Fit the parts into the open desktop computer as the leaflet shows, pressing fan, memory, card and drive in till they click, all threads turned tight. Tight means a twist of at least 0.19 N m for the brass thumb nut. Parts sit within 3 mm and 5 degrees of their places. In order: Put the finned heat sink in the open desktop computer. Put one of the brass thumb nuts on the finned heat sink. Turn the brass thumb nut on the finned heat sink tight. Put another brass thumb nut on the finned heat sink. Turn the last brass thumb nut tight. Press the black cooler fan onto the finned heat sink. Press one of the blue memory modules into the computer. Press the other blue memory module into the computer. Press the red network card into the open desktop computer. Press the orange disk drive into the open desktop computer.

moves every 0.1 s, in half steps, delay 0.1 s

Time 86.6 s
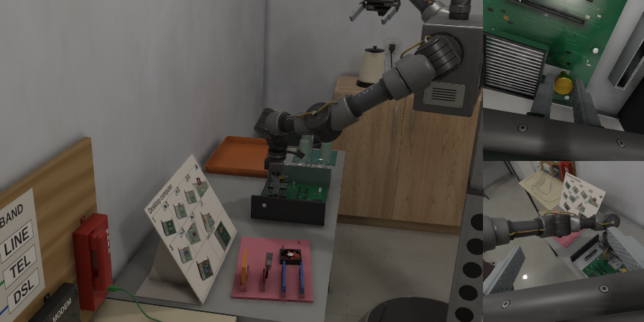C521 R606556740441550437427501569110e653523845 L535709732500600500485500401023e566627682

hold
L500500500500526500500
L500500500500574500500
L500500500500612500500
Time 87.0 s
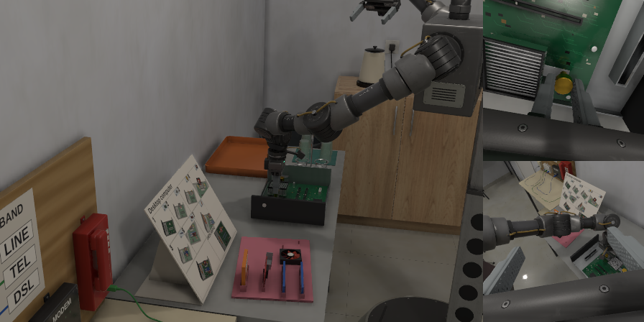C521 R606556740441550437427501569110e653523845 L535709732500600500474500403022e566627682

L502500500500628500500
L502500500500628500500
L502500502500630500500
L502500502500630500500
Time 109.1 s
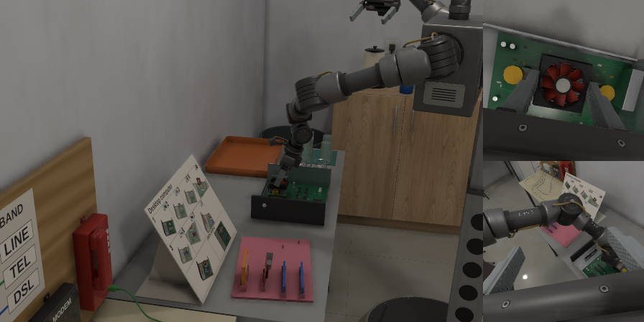C521 R606556740441550437427501569110e653523845 L537706748464593507522501598063e557607691

hold
hold
hold
hold
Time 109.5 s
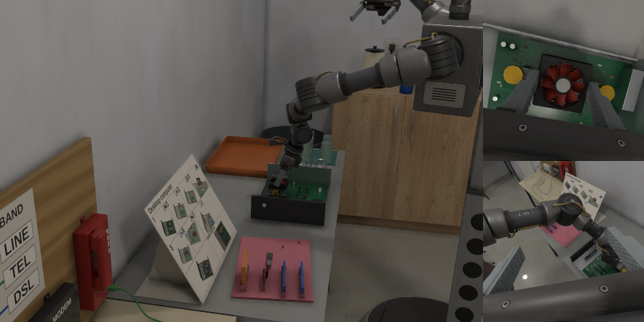C521 R606556740441550437427501569110e653523845 L537706748464593507522501598063e558607691

hold
hold
hold
L500500500500500500511
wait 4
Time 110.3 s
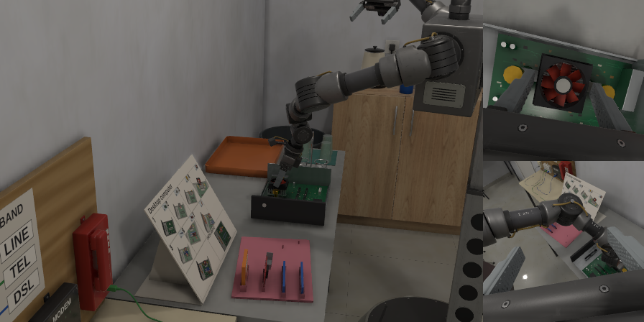C521 R606556740441550437427501569110e653523845 L537706748464593507522501598074e558607691

hold
L500482500500500498500
L500464496
L499450484500498498500
L503450464500496498495
L502456434502488496500
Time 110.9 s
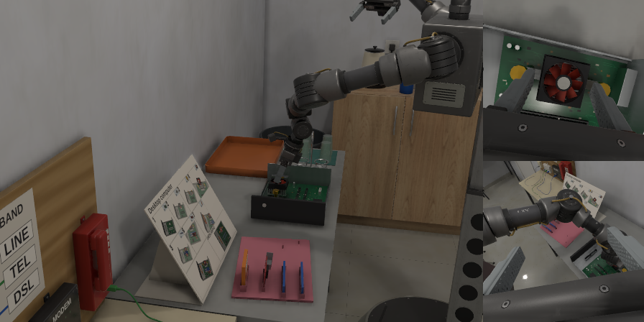C521 R606556740441550437427501569110e653523845 L537700747465594507522500598074e555604689

L502468404503478494488
L504478388503468492500
L504486388503464492494
L504492386501460492500
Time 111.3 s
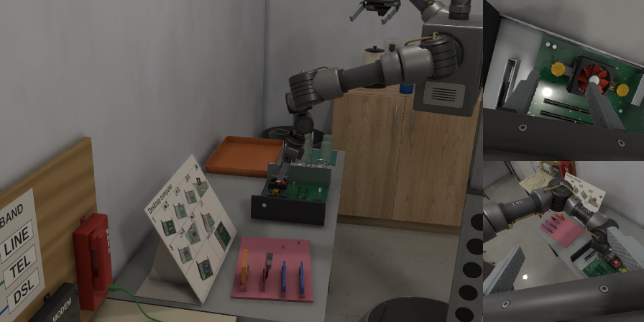C521 R606556740441550437427501569110e653523845 L538693731467594505509498600062e550600674

L504494386501460494493e493490417
L506496388501460494500e497488417
L504496388501460494493
L504500388500460496500
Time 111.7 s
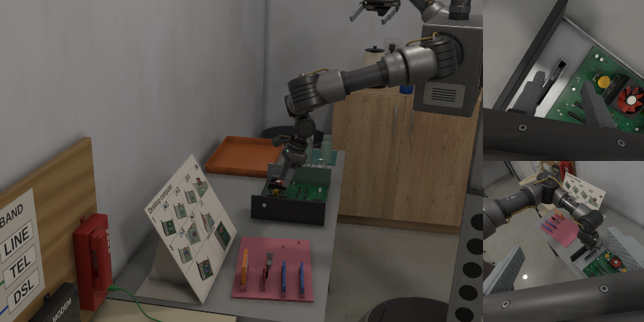C521 R606556740441550437427501569110e653523845 L539691708471596498481496598049e549598656

L504500386500460496494
L504500388500460496500e509474422
L506500388500460496493e510468425
L505498392498460498500
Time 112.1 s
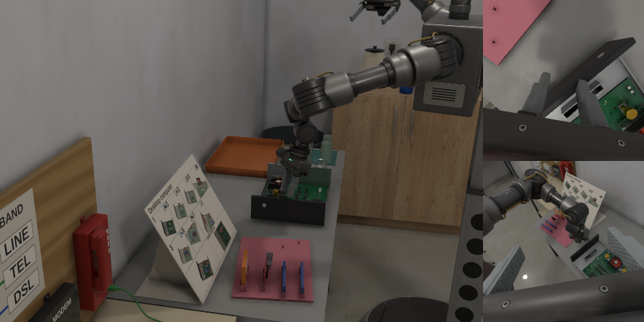C521 R606556740441550437427501569110e653523845 L540691686476597491455497589036e551596639

L505500390498460498494
L503500390498460498500
L504502388498460498500
L506502388496460498500
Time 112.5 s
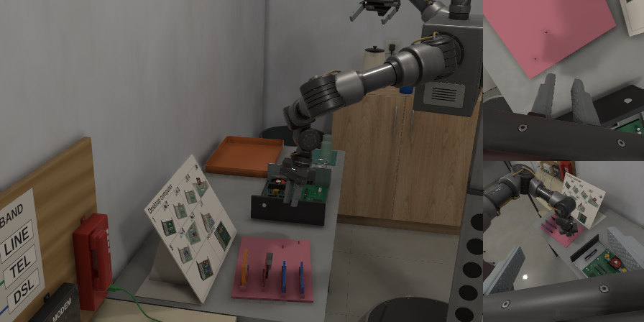C521 R606556740441550437427501569110e653523845 L541691664480597484432498573023e556592623

L506502388496460498500
L505502390494460499500
L505504392494460499500
L505506390494460501500
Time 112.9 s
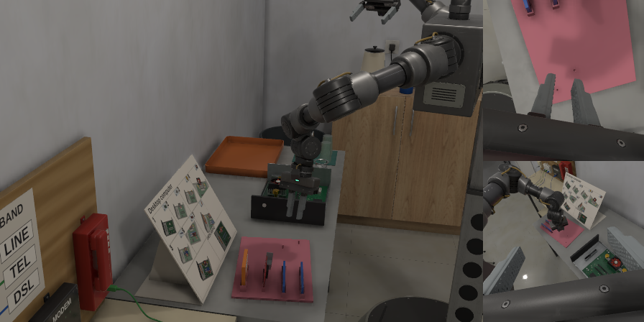C521 R606556740441550437427501569110e653523845 L542692642487597477415500552023e563590609

L503508390494462501500e532486455
L503512390494462501500
L503516390492462503500
L505522396494468503500
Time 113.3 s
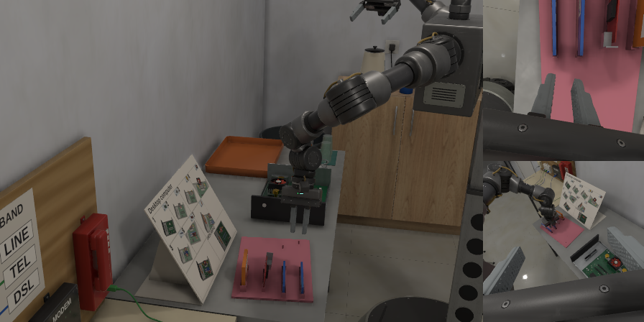C521 R606556740441550437427501569110e653523845 L543693620493595471404501527023e570588599

L502528408494478503500
L500532430496488502500
L500534454498494502500
L500528476
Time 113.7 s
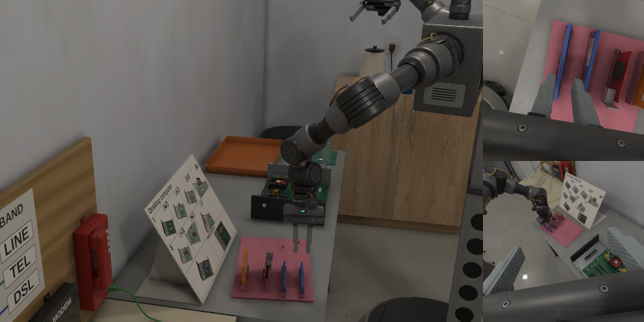C521 R606556740441550437427501569110e653523845 L544699601497594466400501510023e574589594

L499520490
L500512496
L500508498
hold
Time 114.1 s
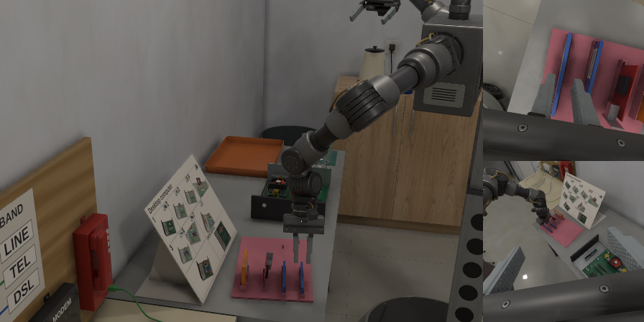C521 R606556740441550437427501569110e653523845 L544704598497594466400500509023e575591595

hold
hold
L500508498
L501518494500500498500
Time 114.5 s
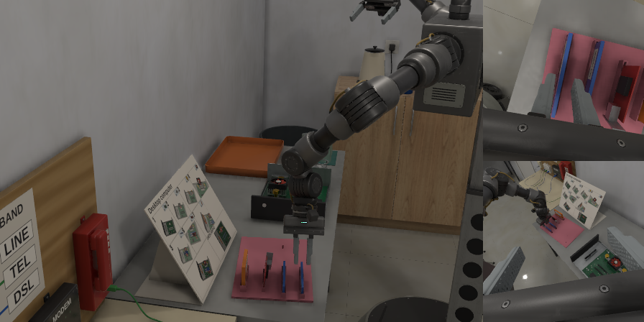C521 R606556740441550437427501569110e653523845 L544704598497594466400500509023e575591595

L501530488
L499536486
L499538486
L501532490
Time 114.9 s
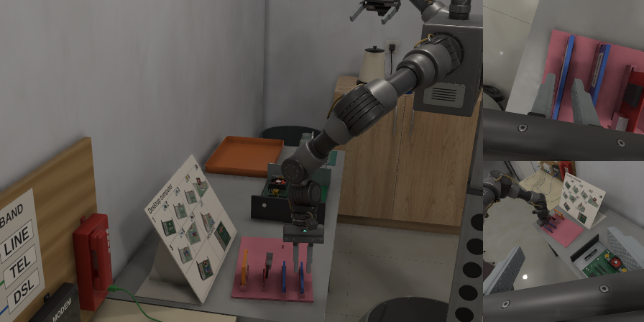C521 R606556740441550437427501569110e653523845 L544710595498594466400501509023e574594597

L501522492
L501512494
hold
L500502500
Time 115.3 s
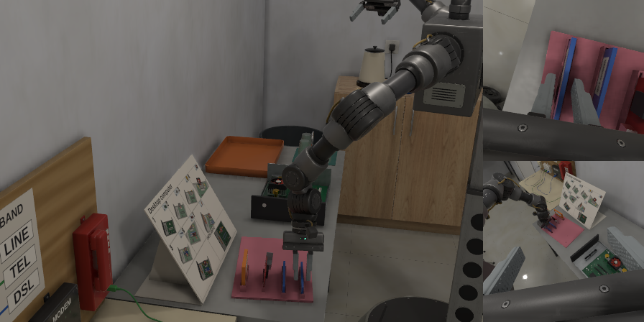C521 R606556740441550437427501569110e653523845 L544715594498594466400501509023e573597598

hold
L500500500500500500477
hold
hold
hold
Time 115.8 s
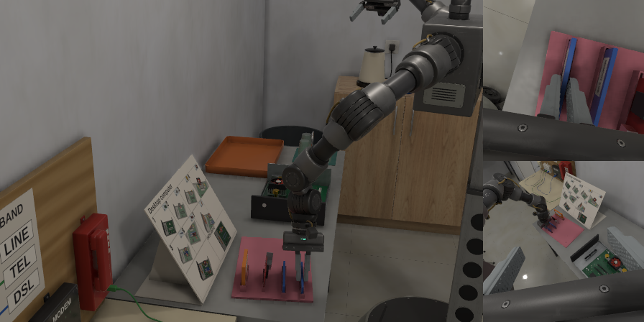C521 R606556740441550437427501569110e653523845 L544715594498594466400501509006e573597598

hold
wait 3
L500484502
L500464502
L499440508e506460480
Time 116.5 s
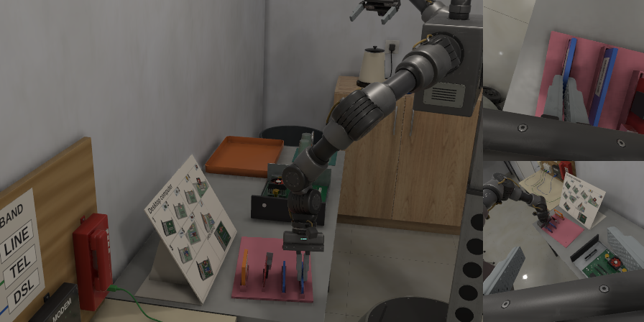C521 R606556740441550437427501569110e653523845 L544714594498594466400501509005e574597598

L502426520
L504424547
L508430573
L508444595500502500500
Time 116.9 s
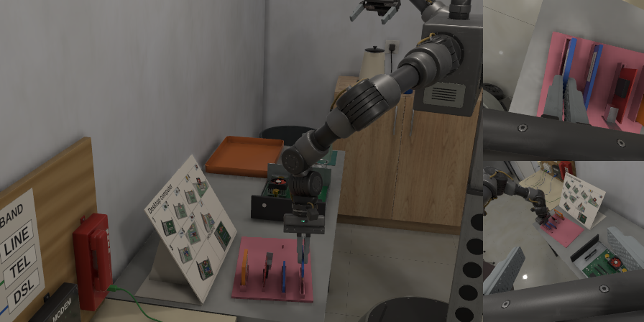C521 R606556740441550437427501569110e653523845 L544701598497594466400500509005e575589594

L509456607500504500500
L508470613500504500500
L510478617500504502500e444502571
L510486617e434492589
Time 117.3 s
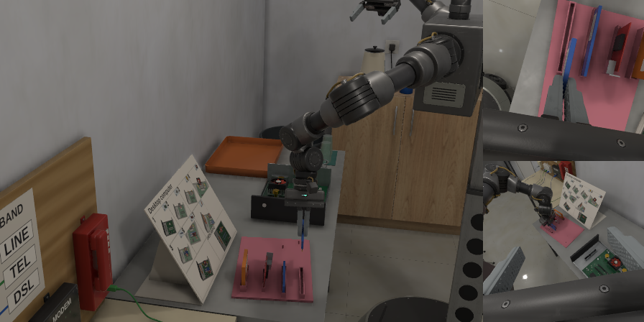C521 R606556740441550437427501569110e653523845 L546691618496594466401500511005e570588599

L510488619500504502500e429478604
L510490617e436484611
L510492617500504502500e444486616
L512496615e454494618
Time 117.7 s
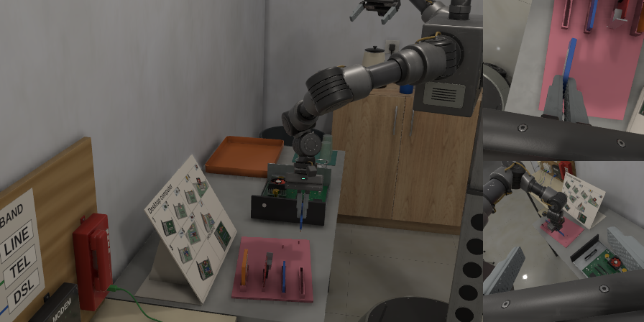C521 R606556740441550437427501569110e653523845 L547689642493594467401498514005e556585619

L512498615500504502500e463500623
L512500617e469492628
L510500619e479496627
L510500617500502498500e488496619
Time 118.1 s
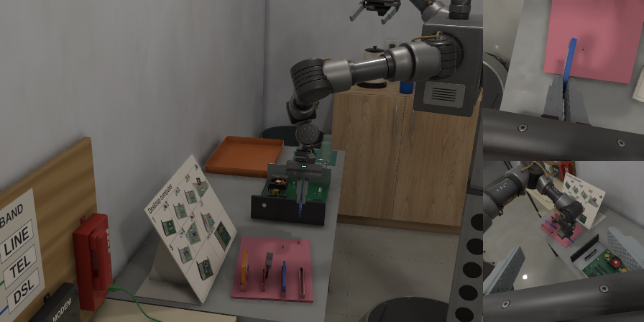C521 R606556740441550437427501569110e653523845 L549688665492594466401497516005e548584643

L512500619500504498500e497494626
L512502617e504492623
L510502617500504500500e512502615
L512506615500504498500e519512606
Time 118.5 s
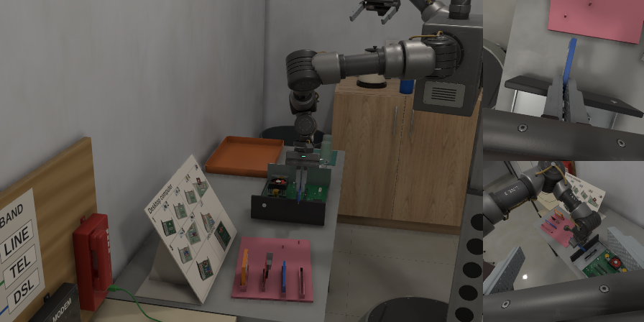C521 R606556740441550437427501569110e653523845 L551688689492594466402498518005e547583669

L512508617e527518607
L510514615500502498500e533520603
L512518615e541524604
L512526615502504498500e548528600
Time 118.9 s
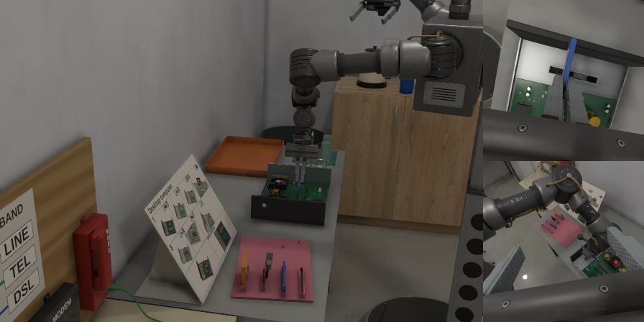C521 R606556740441550437427501569110e653523845 L553690712493594466402499519005e551586690

L511532611e557534603
L510546597
L507554579500502502500
L504560551
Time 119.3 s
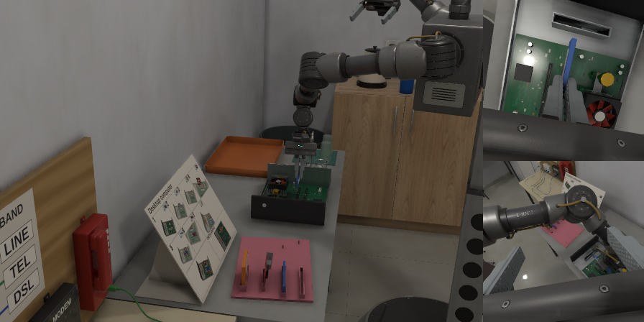C521 R606556740441550437428501569110e653523845 L555697734494594466402501521005e562593710

L500554526
L499540508
L500528502
L498516498
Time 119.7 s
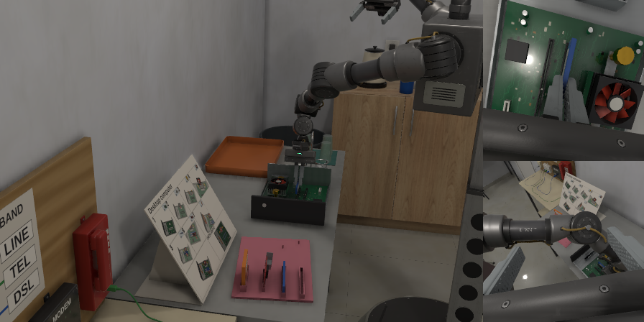C521 R606556740441550437427501569110e653523845 L555707741493594466402500521005e572603719

L498508498
hold
L502502500
hold
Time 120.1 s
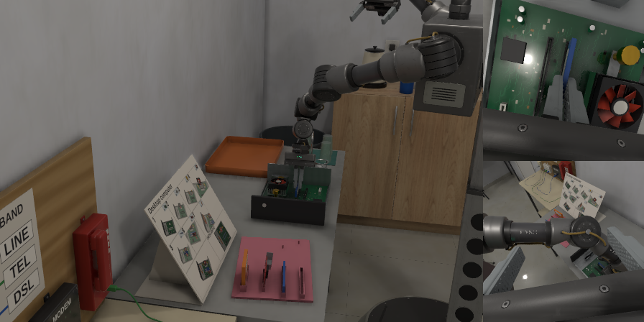C521 R606556740441550437427501569110e653523845 L555709741492594467402500522005e574605720

hold
hold
L500502500
L502504500
L502508500
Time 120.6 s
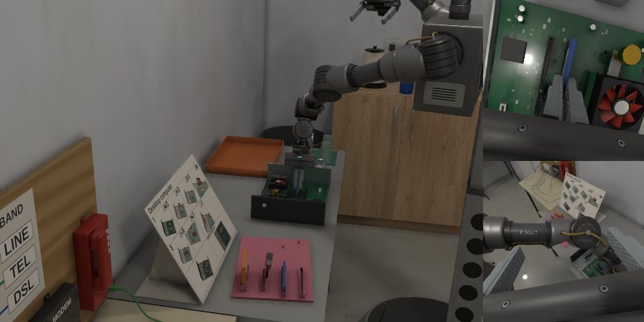C521 R606556740441550437427501569110e653523845 L555710741492594466402500522005e574605720

L500510500
L500510500
L500508500
L500508500
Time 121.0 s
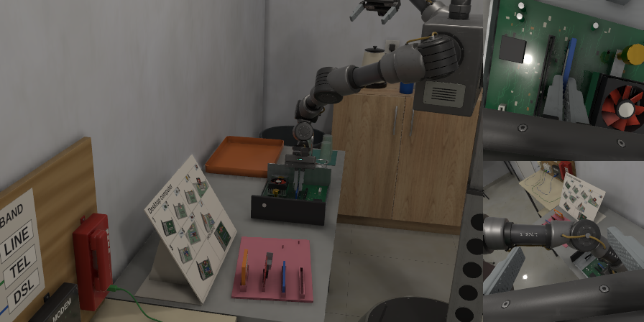C521 R606556740441550437427501569110e653523845 L556712741492594466402500522005e575607720

L500510500
hold
hold
hold
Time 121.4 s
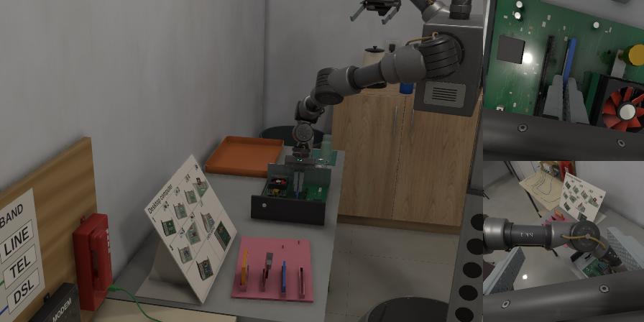C521 R606556740441550437427501569110e653523845 L555713741492594467402500522005e575608720

hold
hold
L502508500
L502514500
L502518500
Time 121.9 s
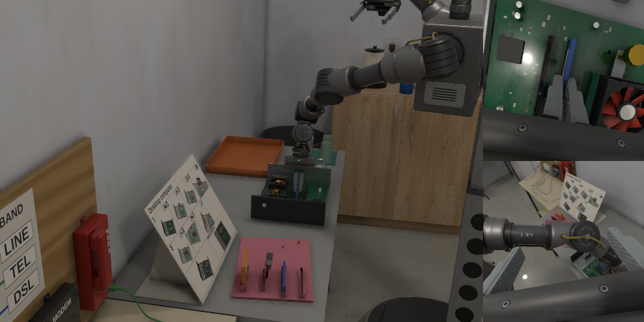C521 R606556740441550437427501569110e653523845 L555713741492594467402500522005e576608720

L502518502
hold
L502518500
hold
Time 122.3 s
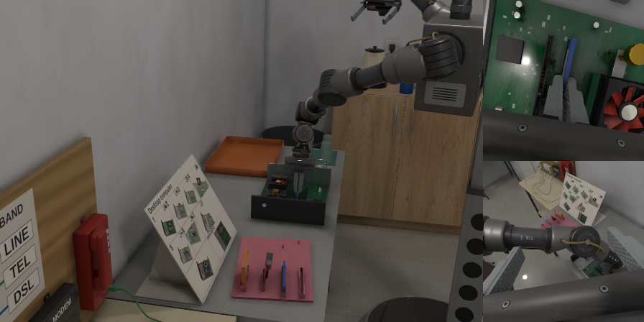C521 R606556740441550437427501569110e653523845 L555713741492593465402499522005e578610722

hold
hold
L502508500
L502498500
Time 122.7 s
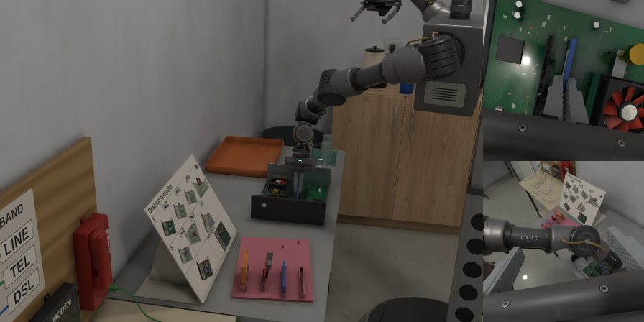C521 R606556740441550437427501569110e653523845 L555713741492593465402499522005e578609722

L502496500
hold
hold
hold
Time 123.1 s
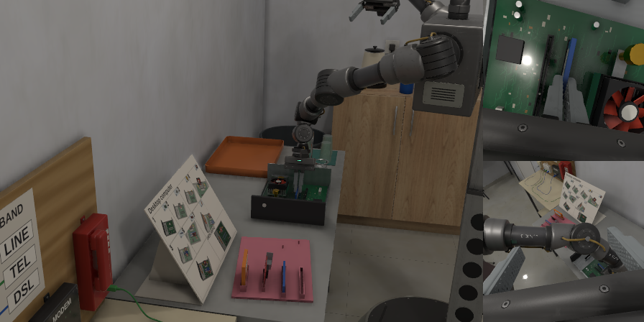C521 R605556740441550437427501569110e653523845 L555713741492594466402500522005e577609721

hold
L502498500500500500500
hold
hold
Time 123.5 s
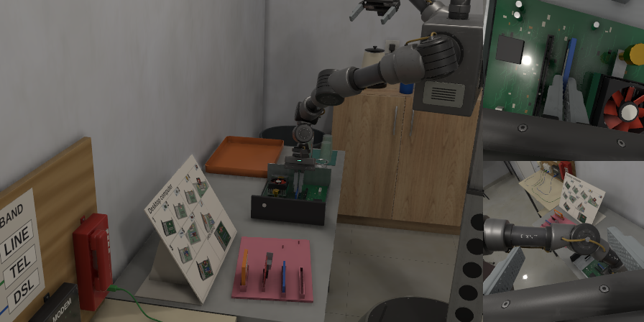C521 R605556740441550437427501569110e653523845 L555713741492594466402500522005e577609721

hold
hold
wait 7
L500500500500500500510
hold
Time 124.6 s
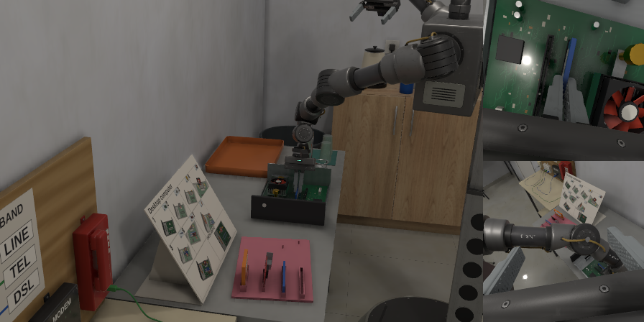C521 R606556740441550437427501569110e653523845 L555713741492594466402500522005e577609721

hold
hold
L500500500
hold
hold
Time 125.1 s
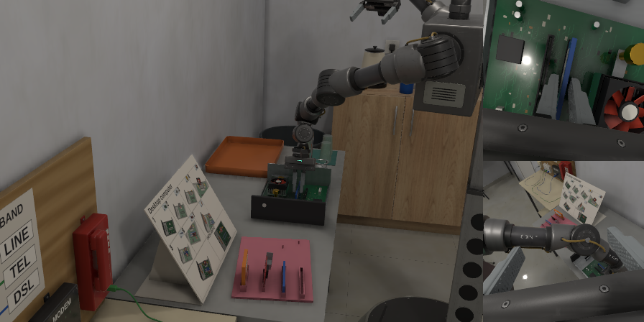C521 R606556740441550437427501569110e653523845 L555713741492594466402500522015e577609721

hold
L500482500502500498500
L500462498
L497442488
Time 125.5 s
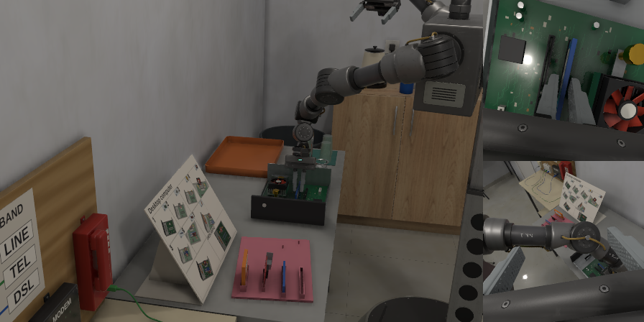C521 R606556740441550437427501569110e653523845 L555711741493594466402500522015e576608721

L496436472
L489436445500498500500
L485448416500498500503
L481460394500496500500e430456402
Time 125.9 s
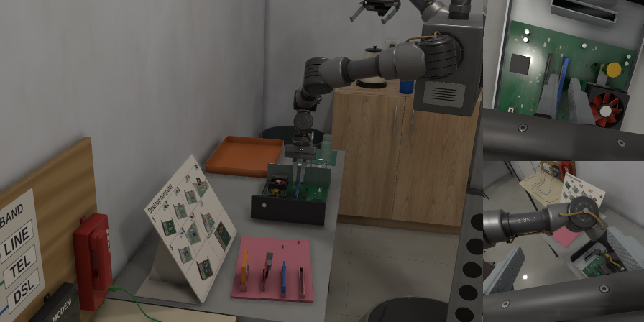C521 R606556740441550437427501569110e653523845 L554699734492594467402500521015e565597712

L480472388
L478480386500496500500
L480486384
L480490384500496502500
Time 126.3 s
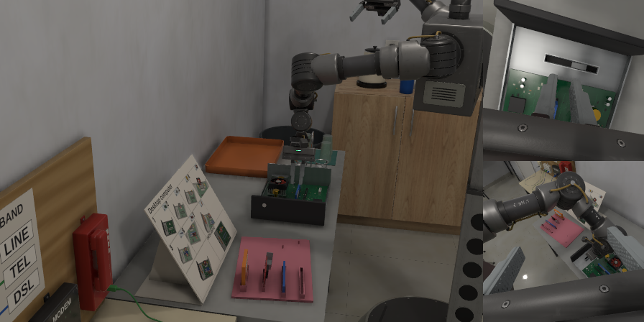C521 R606556740441550437427501569110e653523845 L550694711492594467402499519018e552590691

L478492384e475482399
L478494386500496502503e481478398
L480496384500498502504
L480498384500496502500
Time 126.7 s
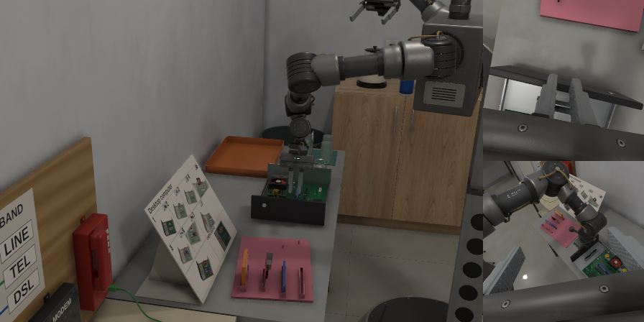C521 R606556740441550437427501569110e653523845 L546692688492594467402497517020e547586670

L480500386
L478500384498496498500
L480500384
L480500384500496498500e522498389
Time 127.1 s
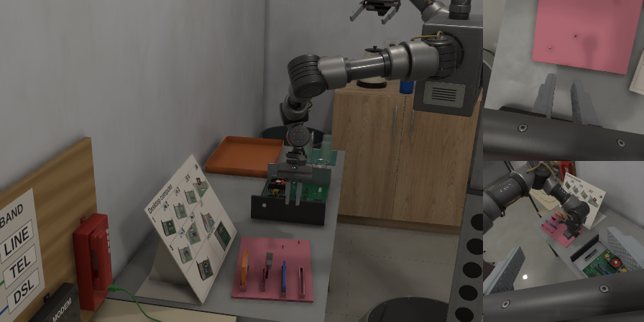C521 R606556740441550437427501569110e653523845 L542692665493594467401498515022e547584649

L480502386e527500392
L480504384500496498500e535508393
L480504382498496498500e539506401
L480504384498496498500e540506413
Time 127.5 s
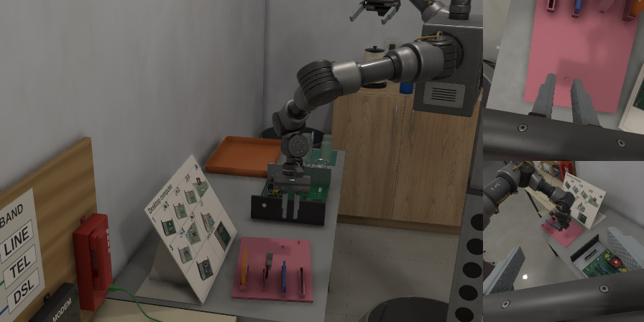C521 R606556740441550437427501569110e653523845 L539693642495594466401499513022e553584627

L480508386500496498500e543506417
L482512386500496498500
L482514388
L481518394498498500500
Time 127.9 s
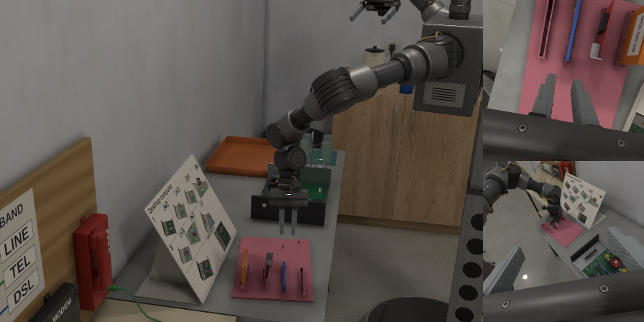C521 R606556740441550437427501569110e653523845 L535694619498594466400501510022e561585610

L484524404
L488530427500498500500
L492532451
L496528476
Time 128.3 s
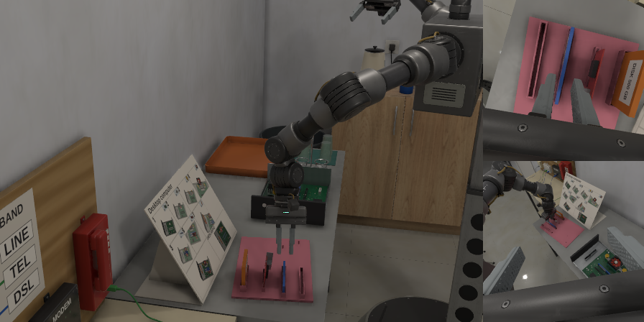C521 R606556740441550437427501569110e653523845 L532700601499594466400502509022e566587604

L499522488e504520500
L500514496
hold
L500502500
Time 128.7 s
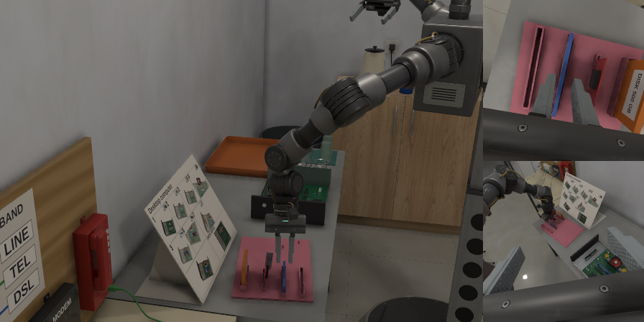C521 R606556740441550437427501569110e653523845 L532704599498594466400501509022e567591604

hold
L500500500
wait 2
L500508496
L499518492
L499530490
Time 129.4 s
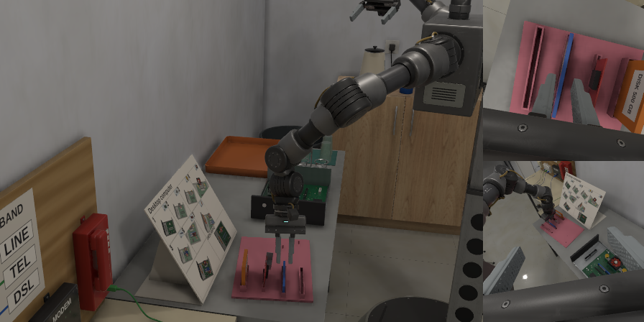C521 R606556740441550437427501569110e653523845 L532704598498594466400501509022e567591604

L499538488
L499538488
L501532488
L501522492
